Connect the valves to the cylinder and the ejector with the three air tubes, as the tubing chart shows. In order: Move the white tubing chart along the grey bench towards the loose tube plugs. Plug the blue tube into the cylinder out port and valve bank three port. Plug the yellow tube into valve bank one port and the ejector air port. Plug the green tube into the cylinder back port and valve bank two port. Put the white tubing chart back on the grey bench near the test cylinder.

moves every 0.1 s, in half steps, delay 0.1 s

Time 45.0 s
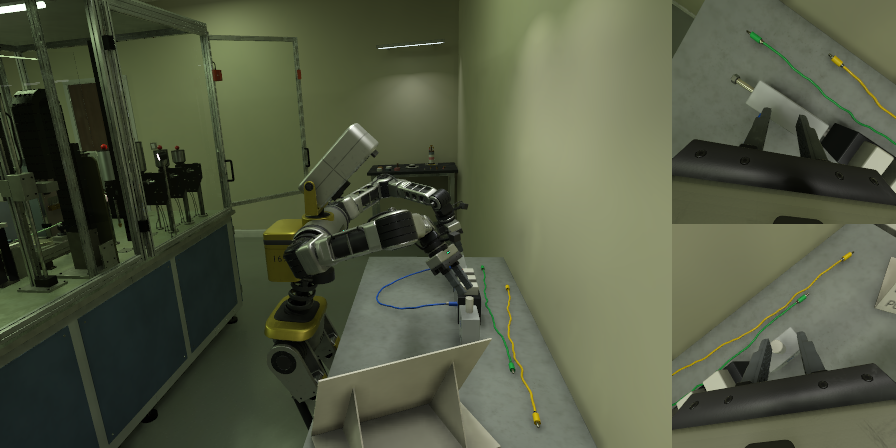C516 R585634528547577457432500426036e528572488 L609639638535592515523507403036e548583685

R521500400500538498500e482510471 L563506465505468485500
R519500399500536500500e485512474 L565512465505468485500
R519498399500536500500e488510478 L563522465505468485500
R517500399498536500500 L563530465505468485500
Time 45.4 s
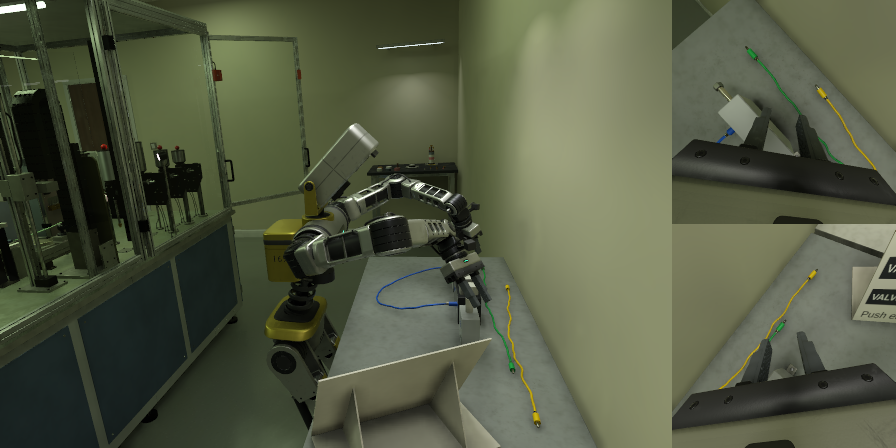C516 R589634506534577446415500448036e525575482 L623641630540587528547507412036e558583669

R518504403498536500500 L561538466505468485500
R518508405500536500500 L561542468505468485500
R517514407500536500500 L561542468507468484500
R517524409500536500500 L559544468505470485500
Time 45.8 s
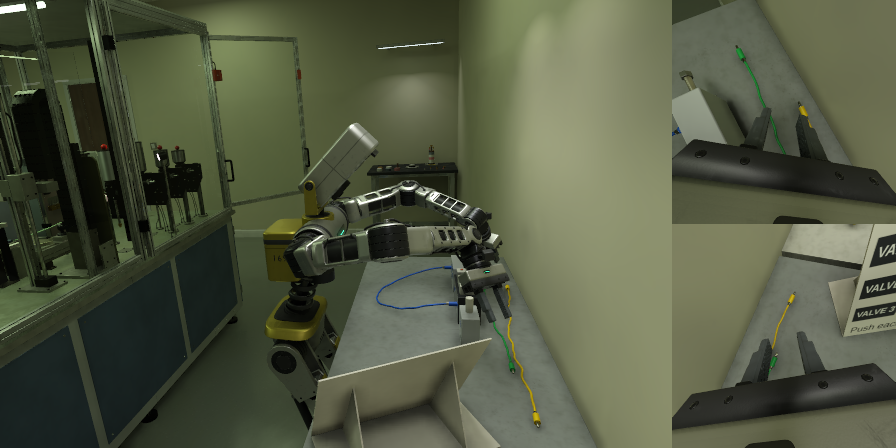C516 R593635485517577438404500473036e524579480 L636649623540582541567504426036e566590648

R517540411500534498500 L552548472504474487500
R516552415498530498500 L539552478504480491500
R515562420498528500500 L520548488503490493500
R514570426500526500500 L507540497
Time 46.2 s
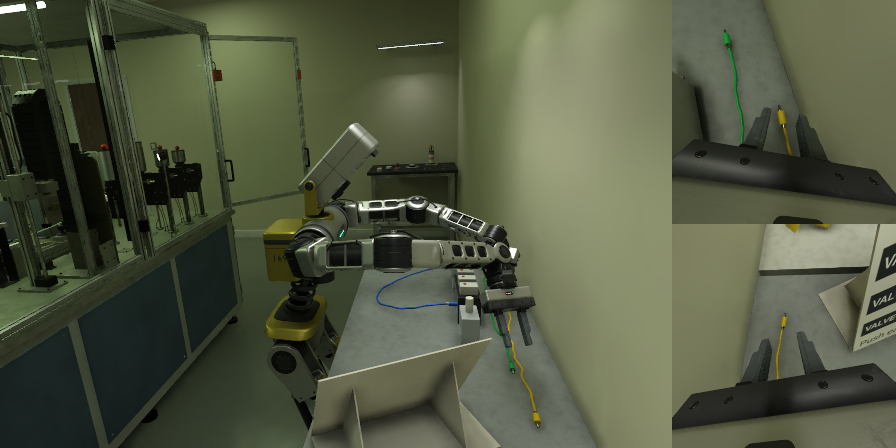C516 R596644466502577436400500497036e528587482 L645659617538577551580501439036e567602629

R513574440500522498500 L503524504500500500500
R512572455500518498500 L500512502
R507560474
R503544493
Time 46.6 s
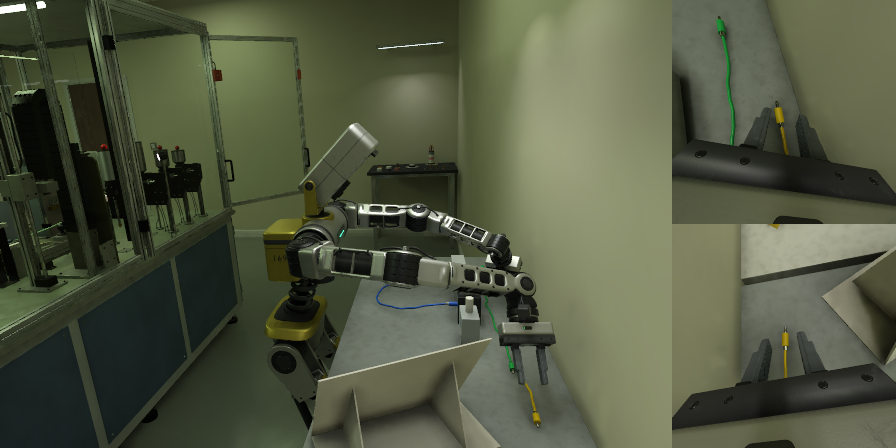C516 R598659454491577437401500514036e534599487 L646664617539577551580500440036e566604628

R502524502
hold
R502502502500500500500
hold
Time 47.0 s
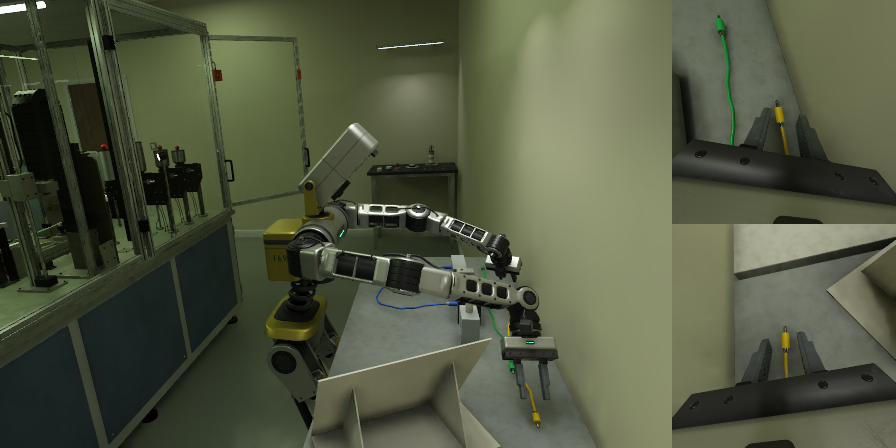C516 R598664454492577436401500513036e534601488 L646664618539577551580500440036e566604628

hold
hold
R499518494 L504516509
R499536486 L509534517
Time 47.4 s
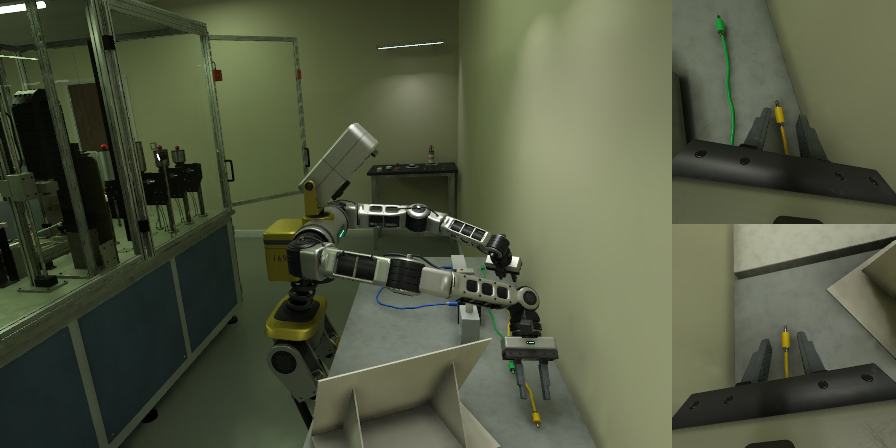C516 R598664454492577436401500513036e534601488 L646664618539577551580500440036e566605628

R500540488 L509540515
R500532492 L506534509
R499528496 L501528506
R500524500 L500524502
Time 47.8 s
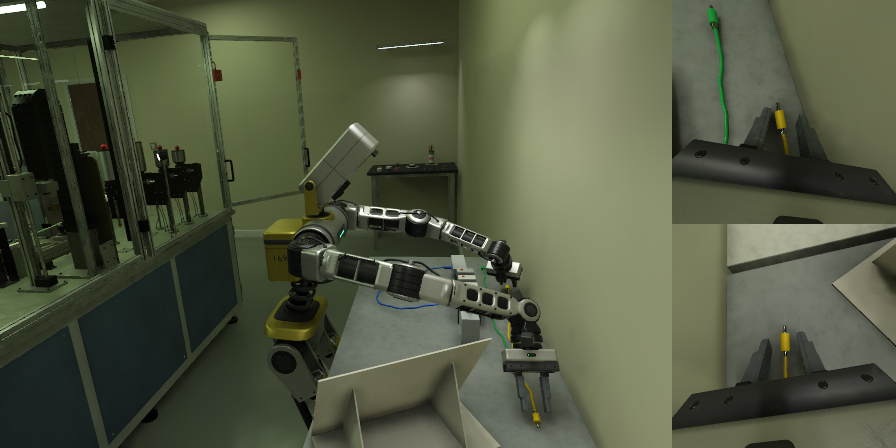C516 R598672451491577436401500513036e535606490 L648672621538577551580500440036e565610626

R500514500 L500514500
hold
L500500500
R500500500
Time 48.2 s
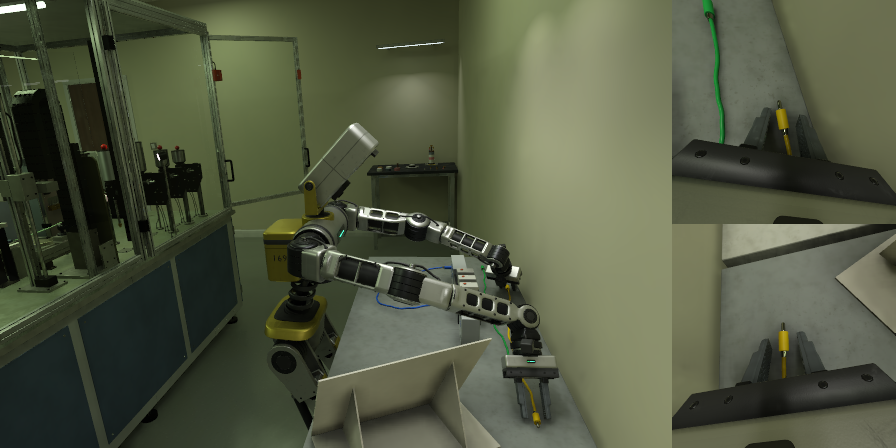C516 R598674451491577436401500513036e535608491 L648674621539577551580500440036e565611625

R500500500500500500464 L500500500500500500464
hold
hold
hold
hold
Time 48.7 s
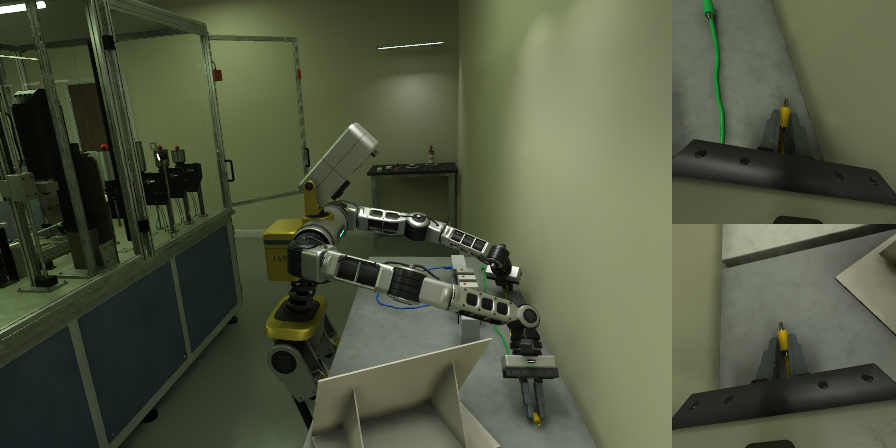C516 R598674452492577436401500513012e535608491 L648674621539577551580500440012e565611625

hold
hold
hold
L500502502
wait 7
R501476506 L500478502
R502450510 L500450500
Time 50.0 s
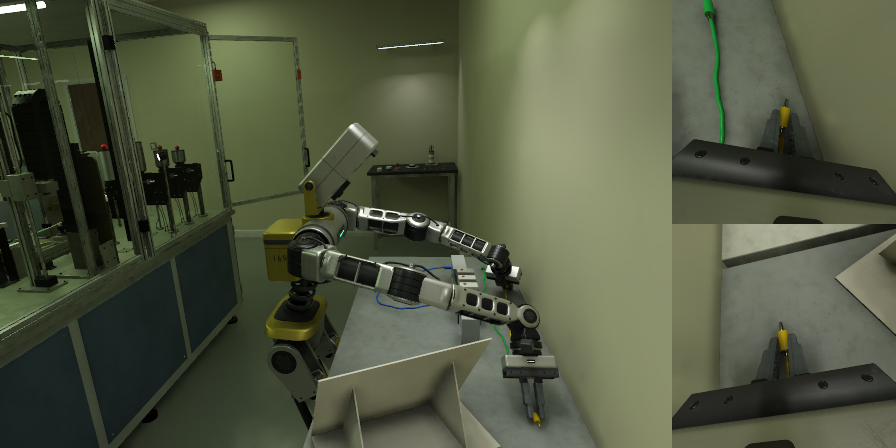C516 R598674452491577437401500513012e535606490 L647674621539577551580500440012e565610626

R503426516 L500424498
R501416518 L498414498
R500406518500496500500e491436485 L496406503500504500500
R498400521500490500500 L495400507500508500500
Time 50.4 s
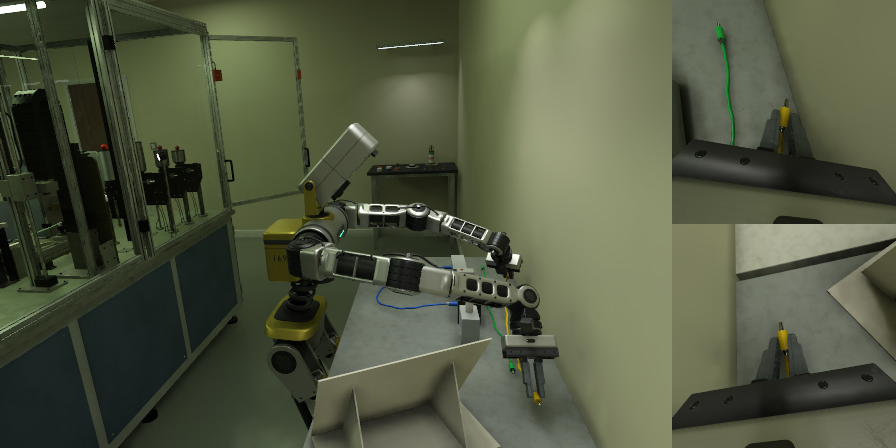C516 R599658455492577436401500513012e533595487 L647658621539577551579500439012e567599633

R496394521500486500500 L494394509500510500500
R496392521500484500500 L492392512500512500500
R496392519500484502500 L492394514500512500500
R494392522500484502500 L492394514500512500500
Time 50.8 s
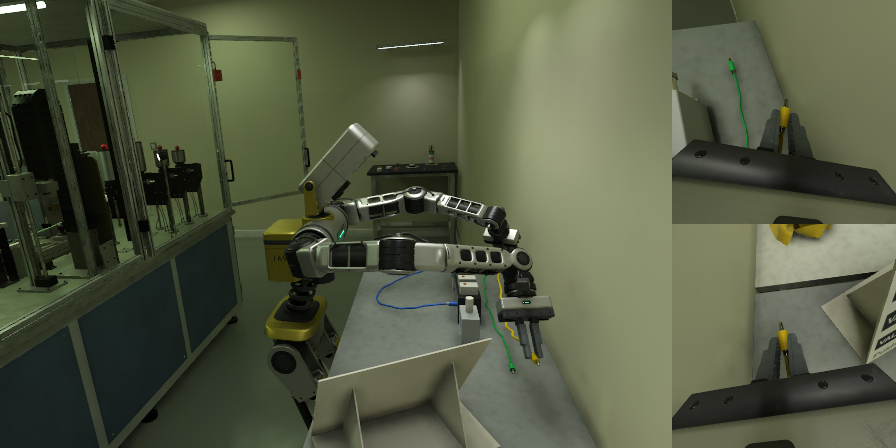C516 R598635459499577436400501502012e527581483 L646635623543576548574500433012e566585642

R494394522500484500500 L492392512500512500500
R490396522500484500500 L488394512500512500500
R479402527500482500500 L474400513500514500500
R466414533500478500500 L456412513500516500500
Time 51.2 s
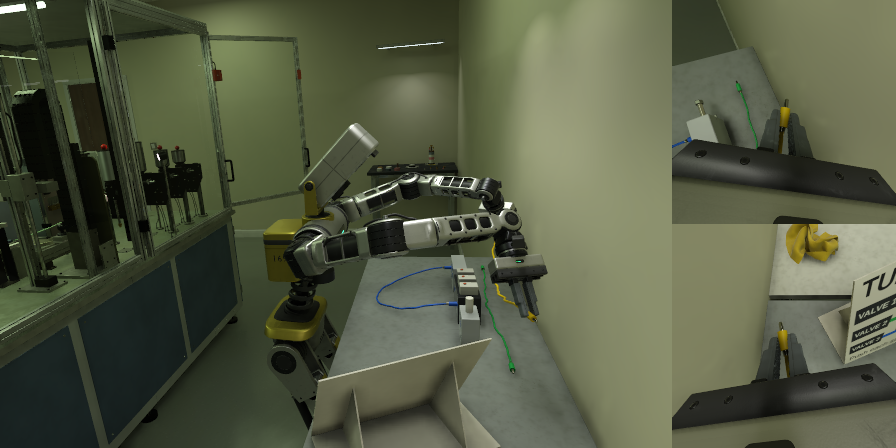C516 R596612464507577436401500490012e521571481 L643612625548576543568500426012e562574650

R452438536500470500500 L431436513500520500500e462456575
R444464535500466500500 L412462511500524502500
R437486533500466502500e430486457 L400486509500526502500
R436498535500468502500e433496458 L395500506500524502500
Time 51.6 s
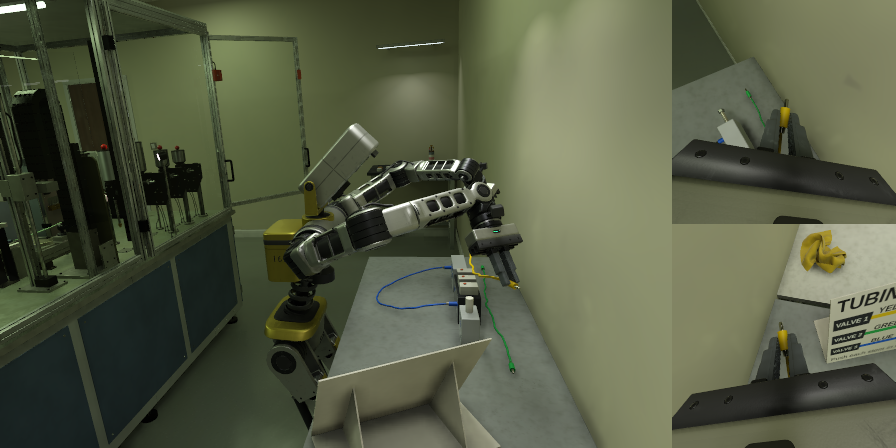C516 R585601472521576439405501468012e508566473 L628600628554576535555500416012e553567667

R436506539500468500500 L393508505500524502500
R439514540500466500500 L394514502500524502500
R442524548500464502500 L399528495498526502500
R448536557502464502500 L408542487498526502500
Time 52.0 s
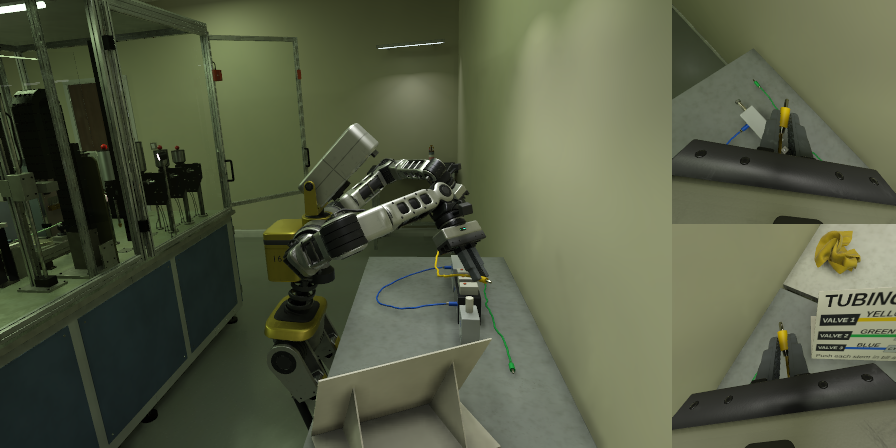C516 R572602480536576446416500445012e495569465 L605602629560576525538500408012e544570683

R458550569502466502500 L425554480500526502500
R468564578500468502500 L442564473500524502500e492518520
R483574581500470502500 L459572467498522502500e501516506
R496578582502470502500 L468574463498522502500
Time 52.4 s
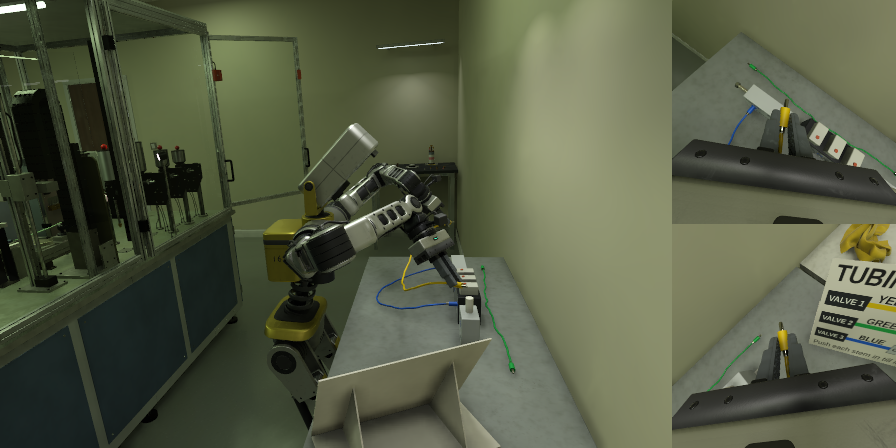C516 R564613495548576456433500426012e494572463 L590614624563576513521500402012e541574688

R500580584502472502500e546502517 L472576463500522502500
R500578582500472500500e554502524 L474578462500520500500
R500578582500472500500e561508529 L476580462500520500500
R502578581502472500500e565514532 L476578462498522500500
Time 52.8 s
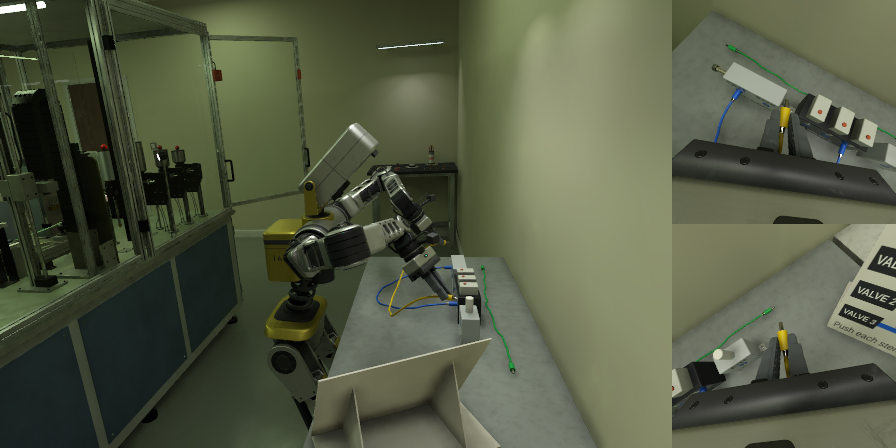C516 R563630513555576467449499414012e506573468 L584630616564576504506500400012e546579685

R502578581502472500500 L476578460498522500500
R500578582500472500500 L476578462500520500500
R500578582500472500500 L476576462500520500500
R500572575500474500500 L479572463500520500500e528532468
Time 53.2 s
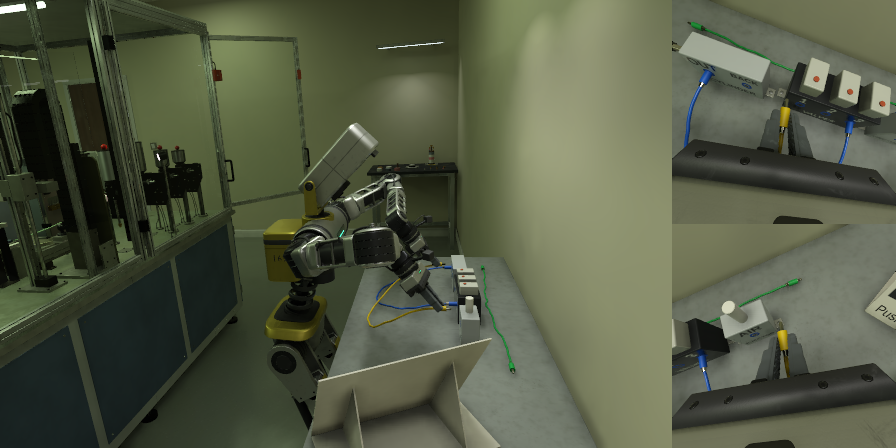C516 R564647530561576479468500405012e522580477 L579647608564576494490500400012e552587680

R509562555502480500500 L492562471500514500500
R519550533502488500500 L508552480500510500500
R527538511500494502500e515518513 L520538488
R527526501e507508507 L525526493
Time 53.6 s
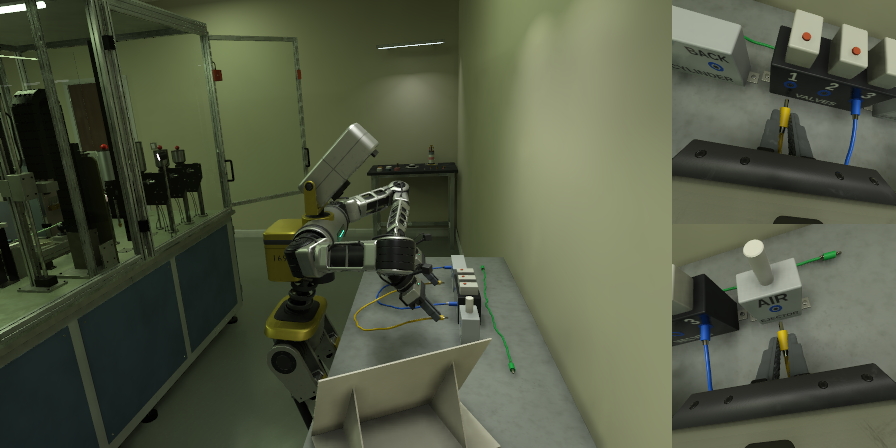C516 R566659541563577487480500402012e529587483 L579660602563576488480500402012e556592675

R520514496 L518514497
L508506498
hold
R500500500
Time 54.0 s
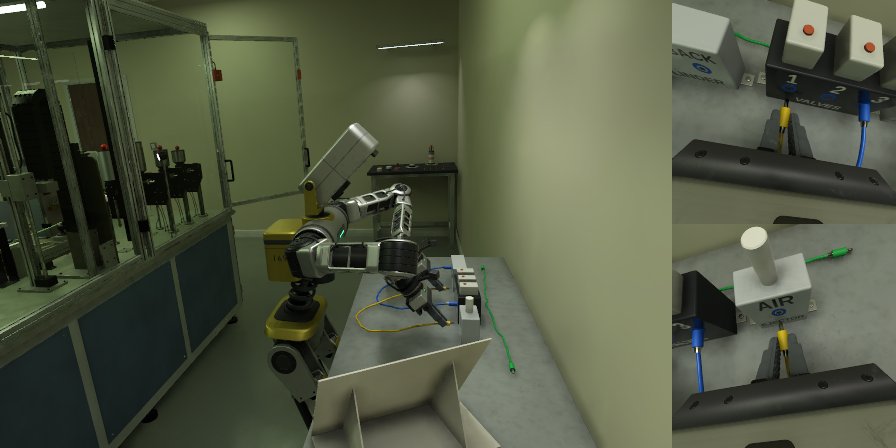C516 R570662540563577487481500402012e529587483 L582662602563576488480500402012e557593675

hold
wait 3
R508500498 L510500498500502500500
R515500495 L520498498500504500500
R517500495 L520498498
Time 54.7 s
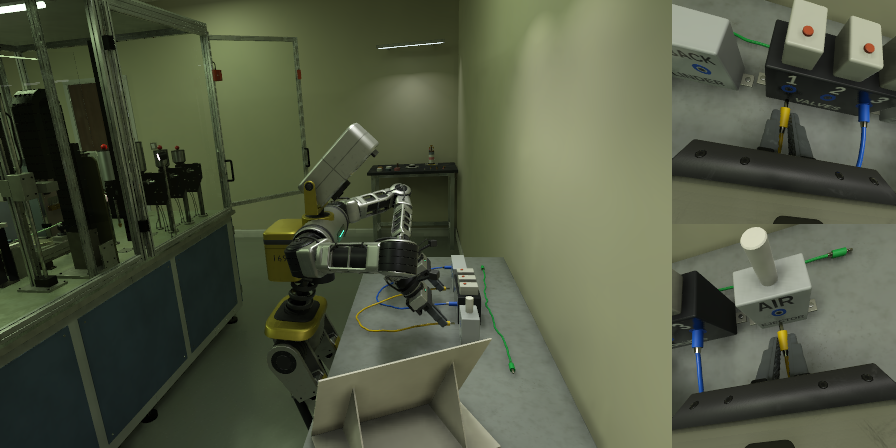C516 R571662540563577487480500402012e529587483 L583662601563576487479500402012e556593675

R514500497 L514500497
R512498498 L512500498
R514500497 L512500498
R518500497 L516500497
